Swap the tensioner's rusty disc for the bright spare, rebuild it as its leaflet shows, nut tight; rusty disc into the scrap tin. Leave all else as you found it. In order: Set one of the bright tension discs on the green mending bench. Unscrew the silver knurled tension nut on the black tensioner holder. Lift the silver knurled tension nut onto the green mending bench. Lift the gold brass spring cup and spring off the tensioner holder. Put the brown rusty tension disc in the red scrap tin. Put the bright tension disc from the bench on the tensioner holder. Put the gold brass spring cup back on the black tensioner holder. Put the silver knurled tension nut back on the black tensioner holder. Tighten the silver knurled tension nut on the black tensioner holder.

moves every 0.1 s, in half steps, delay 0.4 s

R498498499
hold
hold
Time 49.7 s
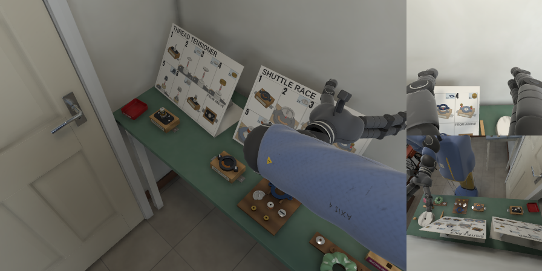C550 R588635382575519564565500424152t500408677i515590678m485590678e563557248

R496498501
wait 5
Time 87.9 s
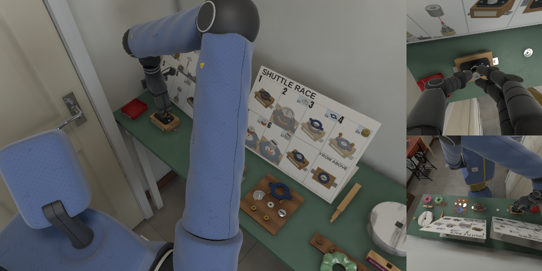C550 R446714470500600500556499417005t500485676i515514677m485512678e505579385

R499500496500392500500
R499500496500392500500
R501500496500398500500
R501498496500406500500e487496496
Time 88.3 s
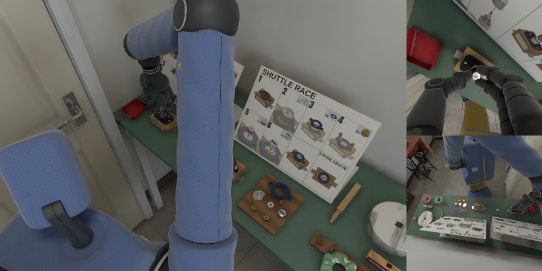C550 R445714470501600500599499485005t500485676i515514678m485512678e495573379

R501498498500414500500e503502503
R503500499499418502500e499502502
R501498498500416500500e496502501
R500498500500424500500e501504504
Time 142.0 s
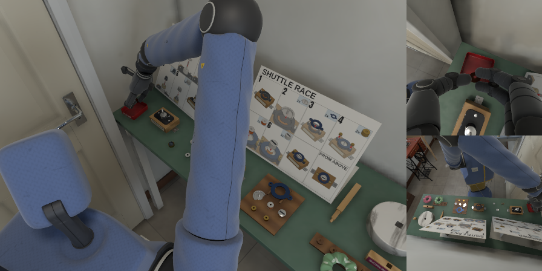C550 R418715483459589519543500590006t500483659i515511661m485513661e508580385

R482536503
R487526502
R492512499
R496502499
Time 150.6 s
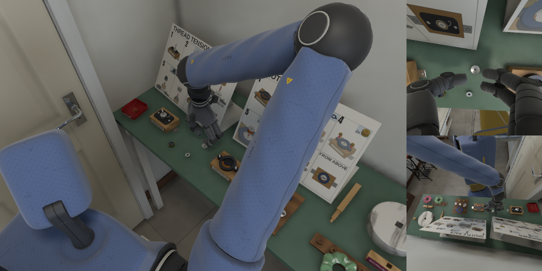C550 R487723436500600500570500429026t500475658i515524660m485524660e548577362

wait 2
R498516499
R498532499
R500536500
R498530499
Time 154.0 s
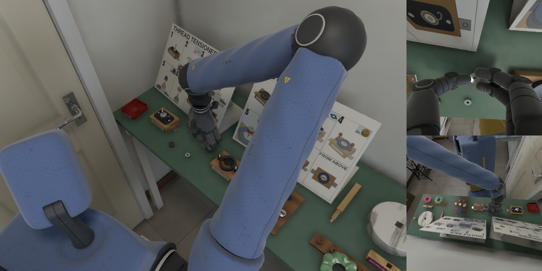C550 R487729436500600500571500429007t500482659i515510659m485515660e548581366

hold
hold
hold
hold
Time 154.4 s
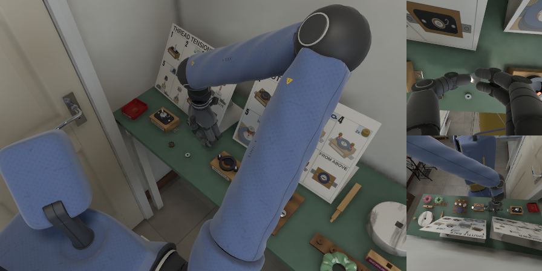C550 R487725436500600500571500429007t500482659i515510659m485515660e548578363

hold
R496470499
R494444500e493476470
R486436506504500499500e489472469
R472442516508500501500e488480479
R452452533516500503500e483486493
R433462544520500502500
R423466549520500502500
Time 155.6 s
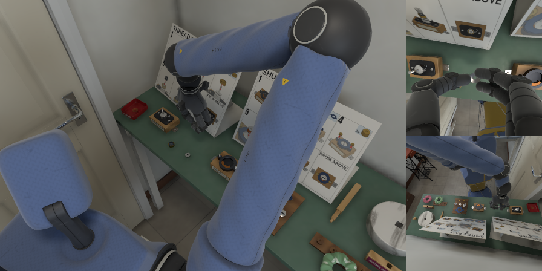C550 R480709441499600509571507430007t500482659i515510659m485515660e543571357

R421482557480500498500t500503499e406518564
R435492544482500498500e411518555
R450500532486500498500
R471510518492500499500
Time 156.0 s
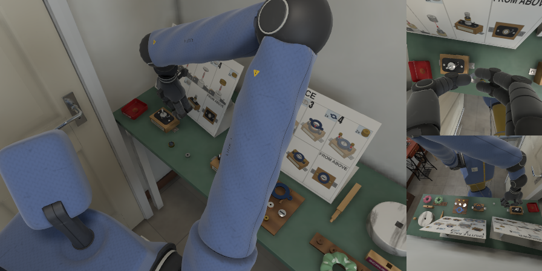C550 R460702455499599516571512430007t500483659i515510660m485515660e529570366

R484520510496500501500m500497498
R495524503
R498522499
R499512497
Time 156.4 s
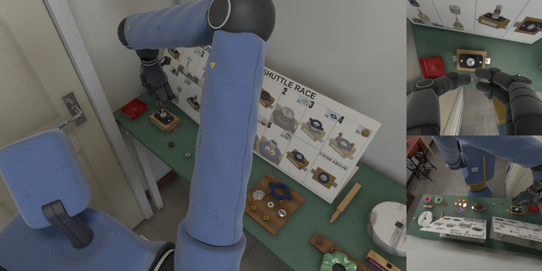C550 R446700466500600502571501429007t500483659i515510660m485515660e510574377

hold
hold
hold
hold
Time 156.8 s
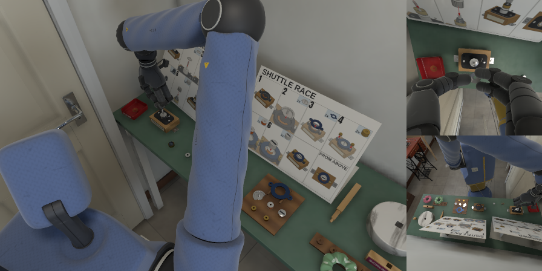C550 R444706467500600499571500429007t500483659i515510660m485515660e508577382

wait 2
R502516507
R506532514
R508536515
R506526508
R501518503
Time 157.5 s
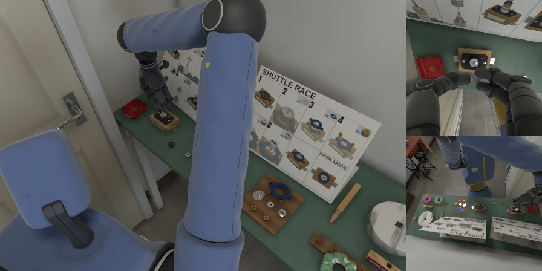C550 R444706467500600500571500429007t500483659i515510660m485515660e509577382

R498512499
R499508497
R499506497
hold
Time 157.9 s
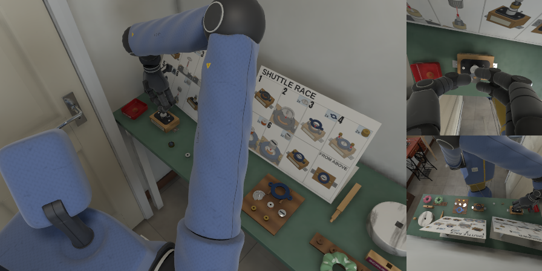C550 R446713470500600499571500429007t500483659i515510660m485515660e509581386

hold
hold
R498498499
hold
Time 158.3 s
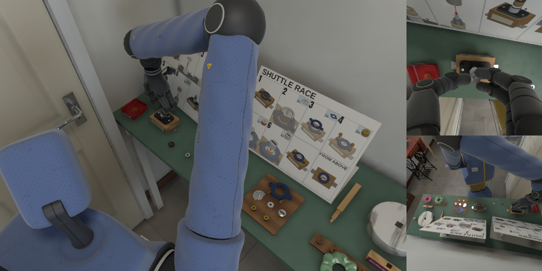C550 R446716470500600500571500429007t500483659i515510660m485515660e510582387

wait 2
R498508499
R498518499
R498522499
R496520499
R496514499
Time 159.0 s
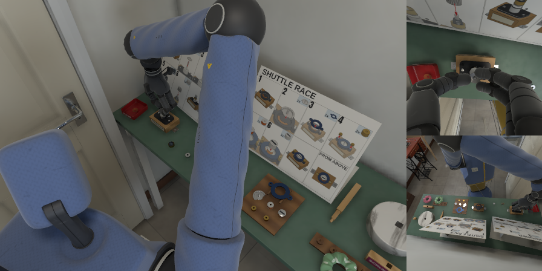C550 R446716470500600500571500429007t500483659i515510660m485515660e510582387

R498508499
hold
hold
hold
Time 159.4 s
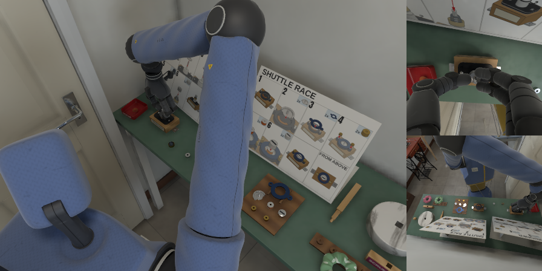C550 R446721470500600500571500429007t500483659i515510660m485515660e510585389

Rt500501499m500498499
Rt500499500i500499500m500499500
Rt500498500i500502500m500502500
Rt500497500i500503500m500503500
Rt500496500i500505500m500505500
Rt500492500i500512500m500509500
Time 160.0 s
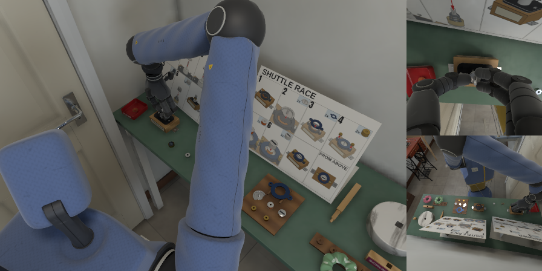C550 R446722470500600500571500429007t500483659i515510660m485515660e510585390

Ri500512500
hold
hold
hold
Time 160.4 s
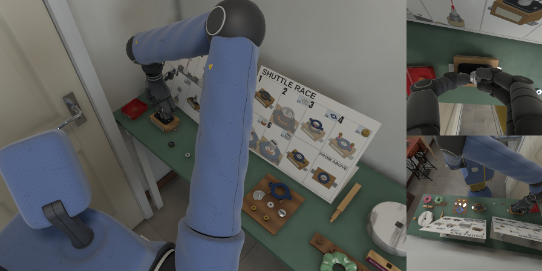C550 R446722470500600500571500429013t500480659i515512660m485518660e510585390

hold
Ri500501500
R499482497
R499456497e491478482
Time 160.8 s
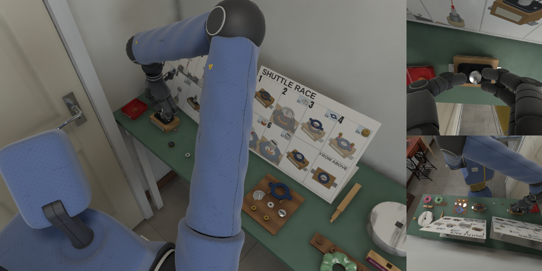C550 R446722470500600500571500429029t500473659i515524660m485525660e510585390

R497434497
R497426495503500499500
R500436487508500501500
R505456472518498504500
R511474459525496506500
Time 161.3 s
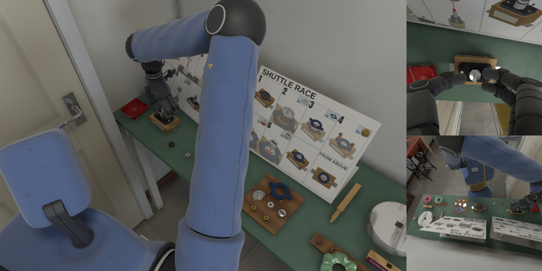C550 R446719470500600500571500429029t500473659i515525660m485525660e510583388

R512486449534496507500
R513500435530496505500
R514512416522494505500e565486447
R517522415504494501500e541492465
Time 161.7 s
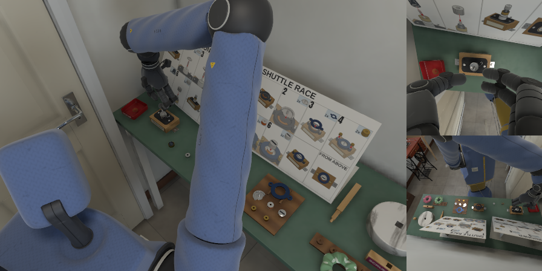C550 R447705467499600507571506430029t500473659i515525660m485525660e514575378

R514528429480494496500
R508530448467496492500
R504532461467498492500
R503528470473498493500
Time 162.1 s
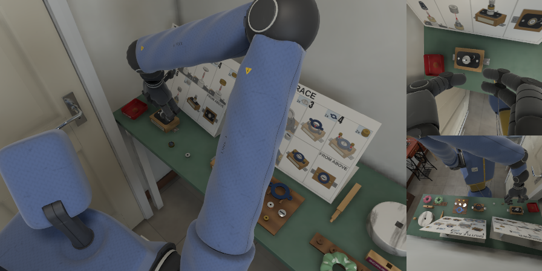C550 R450704454495596528573523436029t500473659i515525660m485525660e529570366

R504526476478498495500
R502526486487498496500
R500528494
R497528497496500499500e494514519
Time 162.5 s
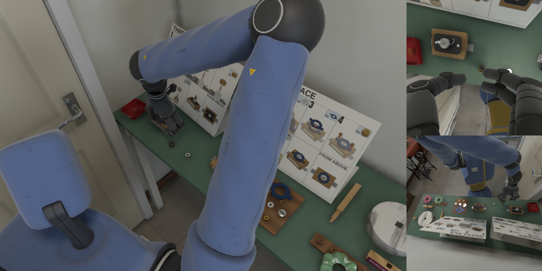C550 R452711441498599511576509435029t500473659i515525660m485525660e529571367

R498526499
R498518499
hold
R497500497
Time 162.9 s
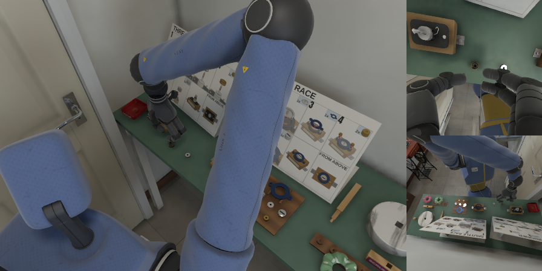C550 R454717437500600501577501436029t500473659i515525660m485525660e527574372

hold
hold
hold
hold
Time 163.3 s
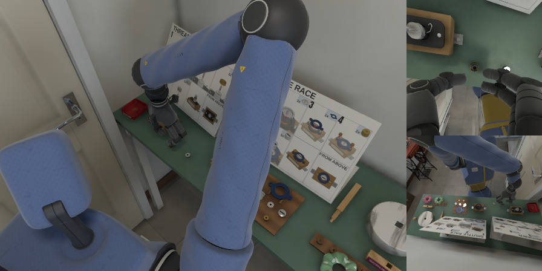C550 R454722437500600500577500436029t500473659i515525660m485525660e526576374

R498498499
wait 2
R502520507
R505540512
R503548509
R501538503
R499528497e499514516
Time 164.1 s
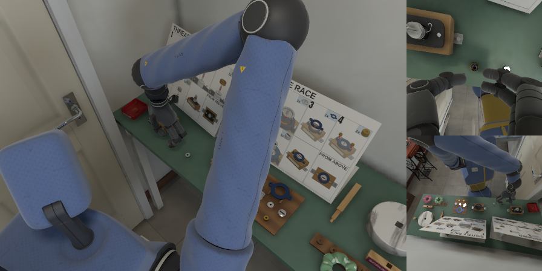C550 R454722437500600500577500436029t500473659i515525660m485525660e526576374

R497518497
hold
hold
R499498502
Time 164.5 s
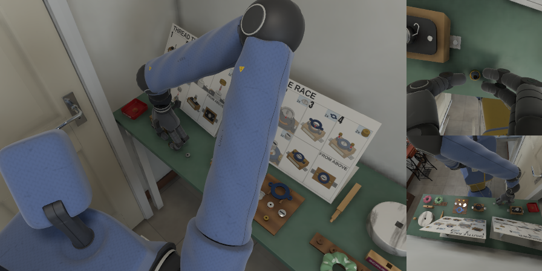C550 R455731439500600499577499436029t500473659i515525660m485525660e526582380

hold
hold
hold
Rt500506499i500495500m500495499
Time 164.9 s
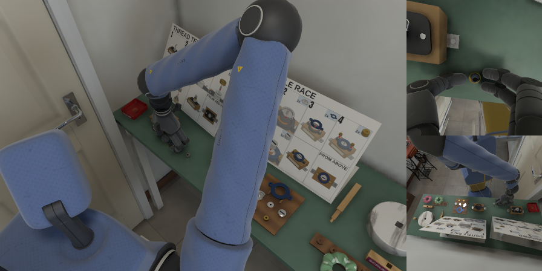C550 R455734438500600500577500436029t500473659i515525660m485525660e526582381

hold
Rt500505500i500495500m500495500
Rt500503500i500495500m500495500
Rt500502500i500495500m500495500
Rt500503500i500495500m500495500
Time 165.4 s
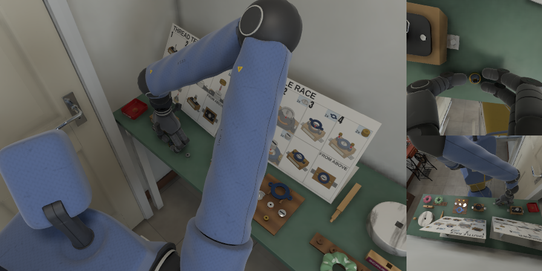C550 R455734439500600500577500436024t500476659i515523660m485523660e526582382

Rt500503500i500495500m500495500
Rt500499500i500495500m500501500
Rt500500499i500500499m500499499
Rt500502498i500499498m500497498
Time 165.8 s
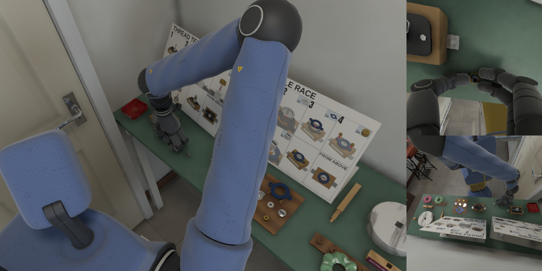C550 R455734439500600500577500436015t500480659i515517660m485517660e526582382

R496496499t500502499i500500499m500498499
R496488499t500502499i500499500
R499478497m500498499
R499468497
R498464499
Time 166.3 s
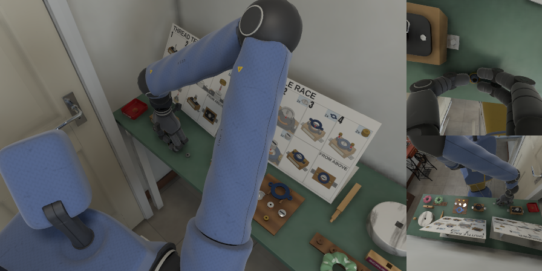C550 R455734439500600500577500436013t500480658i515515660m485517660e526582382

R498468499
R496478499t500502499m500497499
hold
hold
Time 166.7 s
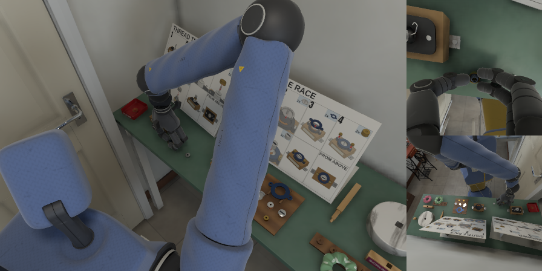C550 R455730438500600500577500436013t500480658i515515660m485516660e526580379

R498498499
hold
Rt500503499i500498499
hold
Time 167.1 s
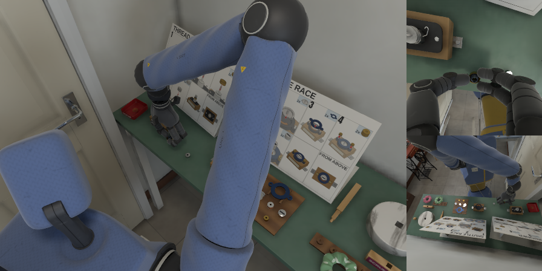C550 R455725438500600500577500436013t500480658i515515660m485516660e527578377

hold
R498474499e499486485
R496448501
R492436506
R490438518500502500500
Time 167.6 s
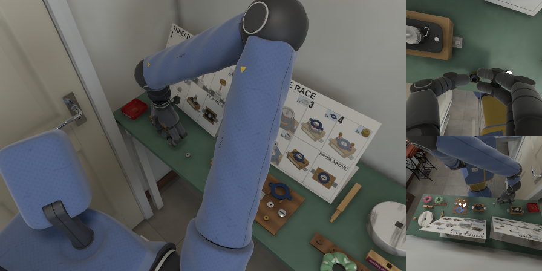C550 R455725438500600500577500436013t500480658i515515660m485516660e527578377

R483444539500504500500
R477452551500506500500
R474458561500506500500e458496514
R473462565500506500500
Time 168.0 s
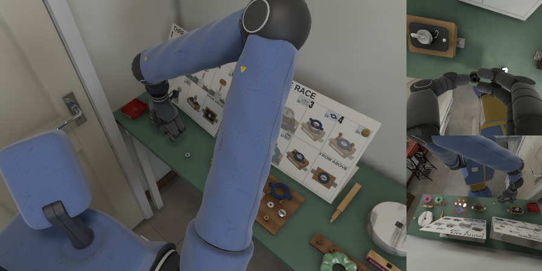C550 R454716439500600500577500436013t500480659i515515660m485516660e526574372

R473468565500506500500
R475476564503506499500
R479486552503504499500
R481496540502504501500
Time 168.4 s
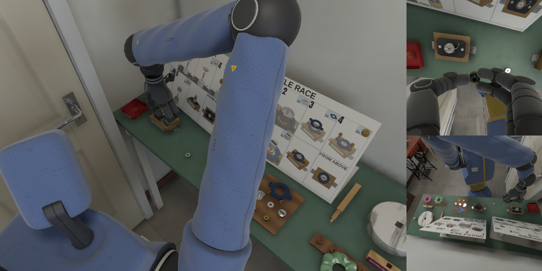C550 R451705450500600500574500433012t500480659i515515660m485516660e520572372

R488510524
R493520510
R495522503
R498518499
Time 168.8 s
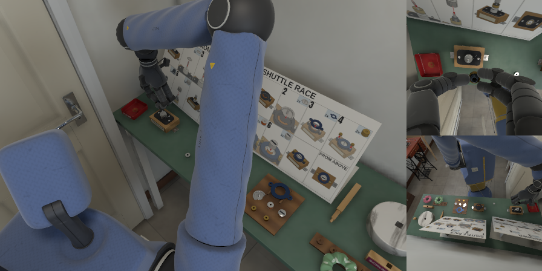C550 R446701462500600500571500430012t500480659i515515660m485516660e510573377

R498510499
hold
hold
hold
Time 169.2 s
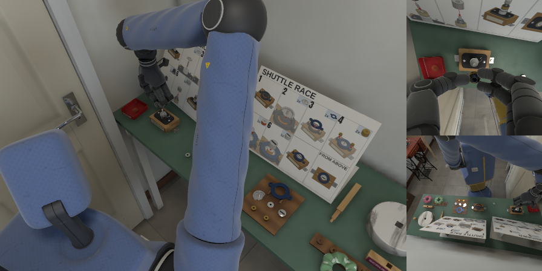C550 R444704467500600500571500429012t500480659i515515660m485516660e509576381

hold
hold
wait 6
R503516505
R507532511
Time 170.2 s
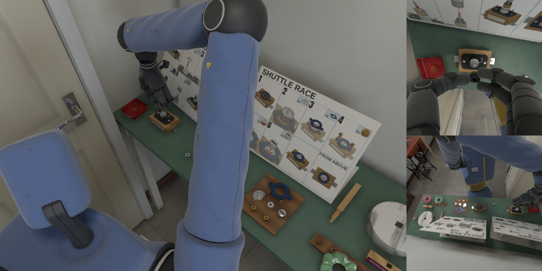C550 R444706467500600501571501429012t500480659i515515660m485516660e509577382

R509534511498500499500
R506526508
R501518503
R500512500
R498508499
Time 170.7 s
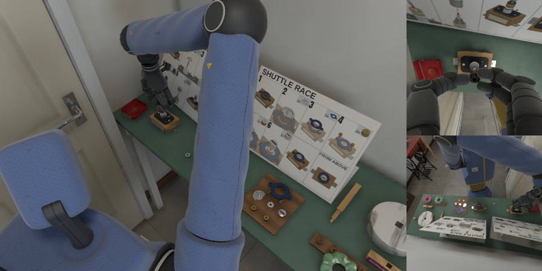C550 R446710469500600500571500429012t500480659i515515660m485516660e510579384

R498506499e492502504
Re493500502
hold
hold
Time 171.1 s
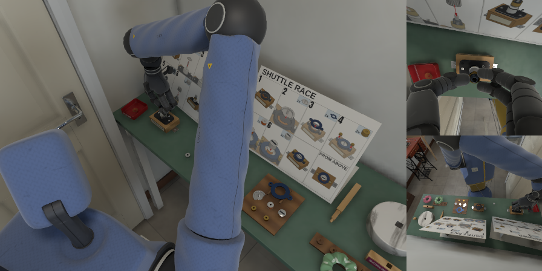C550 R446715470500600500571500429012t500480659i515515660m485516660e510582386

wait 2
R497508497
R497516497
R498518499
R498516499
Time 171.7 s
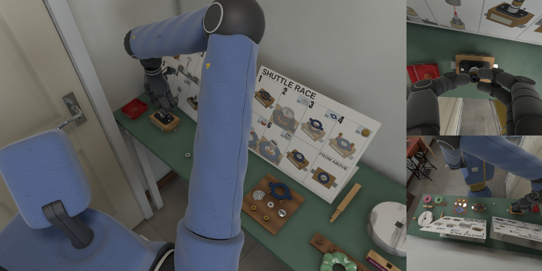C550 R446715470500600500571500429012t500480659i515515660m485516660e509581386

R498510499t500502500
R498506499
hold
Rt500502499i500499499
